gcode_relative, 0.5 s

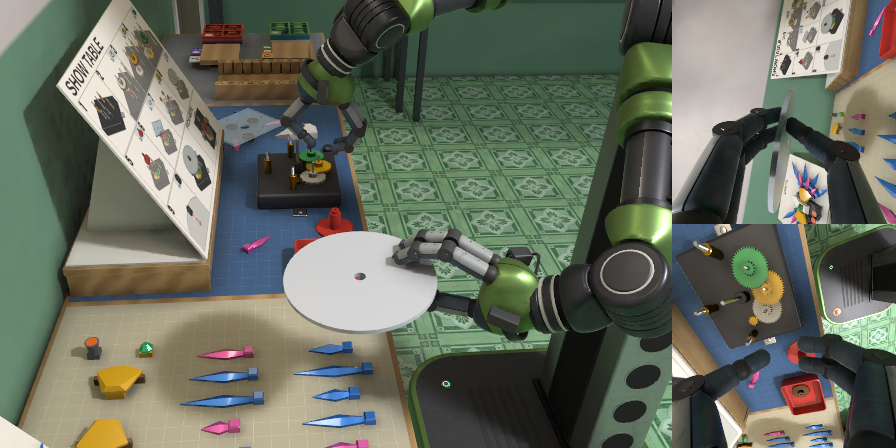R 445 -64 107, 2 -1 -100, -98 22 -2, 26, tips 0 -22 129, 12 21 130, -12 21 130. L 384 336 177, 88 -45 17, 15 -8 -98, 0, tips 0 9 144, 12 -7 146, -12 -6 146. Base. Camera 528 928 625, -9 -83 -56, -100 9 2

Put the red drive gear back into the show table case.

T1 G91 G1 X-8.0 Y54.4 Z-48.6 A0.1 B0.3 C-12.4 S25.8
T1 M100 (thumb) 0.0 0.9 -0.5
T2 G91 G1 X0.3 Y0.3 Z-0.2
